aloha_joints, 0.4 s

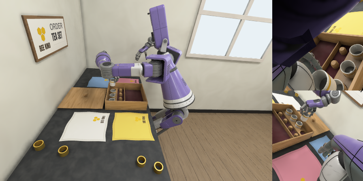R joints 41 87 12 127 114 -76 -17, 365 -260 283, 0 0 -100, 53 85 0, 96, tips 15 -12 123, 21 106 124, 4 106 125, -13 107 122. L joints 110 35 -80 86 115 -115 -118, 440 159 163, 0 1 -100, 100 6 0, 43, tips 15 -16 124, 25 -73 125, 6 -74 125, -10 -43 55. Torso joints 409. Base. Camera -171 985 648, 36 -79 -49, -88 -46 10
[1.915, 0.619, -1.395, 1.504, 2.011, -2.015, -2.056, 0.45, 0.015, -0.016, 0.124, 0.025, -0.073, 0.125, 0.006, -0.074, 0.125, -0.010, -0.043, 0.055, 0.709, 1.514, 0.211, 2.222, 1.993, -1.331, -0.304, 1.00, 0.015, -0.012, 0.123, 0.021, 0.106, 0.124, 0.004, 0.106, 0.125, -0.013, 0.107, 0.122, 0.409, 0.000, 0.000, 0.000]

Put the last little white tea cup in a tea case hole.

[2.003, 0.421, -1.577, 1.317, 2.017, -1.977, -2.263, 0.29, 0.016, -0.034, 0.121, 0.024, -0.065, 0.123, 0.006, -0.065, 0.123, -0.010, -0.043, 0.055, 0.707, 1.509, 0.211, 2.223, 1.989, -1.333, -0.302, 1.00, 0.015, -0.012, 0.123, 0.021, 0.106, 0.124, 0.004, 0.106, 0.125, -0.013, 0.107, 0.122, 0.410, 0.000, 0.000, 0.000]
